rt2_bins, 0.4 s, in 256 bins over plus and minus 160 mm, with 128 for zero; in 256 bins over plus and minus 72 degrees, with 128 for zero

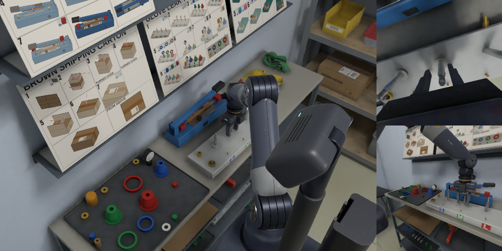R 444 -358 906, 0 0 -100, -5 -100 0, 44. Base. Camera -157 665 2114, 45 -54 -71, -77 -64 0

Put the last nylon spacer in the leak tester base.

0 79 174 147 128 128 130 161 128 128 128
